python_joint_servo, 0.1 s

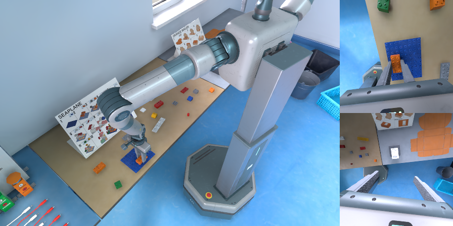R joints -4 124 8 123 121 -75 33, 414 -438 550, 0 0 -100, 0 -100 0, 128. L joints 37 88 -110 111 -142 28 -20, 181 564 31, 0 0 -100, 97 24 0, 30. Torso joints 887. Base. Camera -468 846 1168, 54 -40 -74, -59 -80 0
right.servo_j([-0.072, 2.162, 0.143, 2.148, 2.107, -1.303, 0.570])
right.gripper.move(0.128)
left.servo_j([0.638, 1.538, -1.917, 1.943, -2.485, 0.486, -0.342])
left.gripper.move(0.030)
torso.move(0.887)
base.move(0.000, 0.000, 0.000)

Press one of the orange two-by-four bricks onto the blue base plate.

left.servo_j([0.638, 1.534, -1.916, 1.939, -2.479, 0.487, -0.348])
left.gripper.move(0.020)
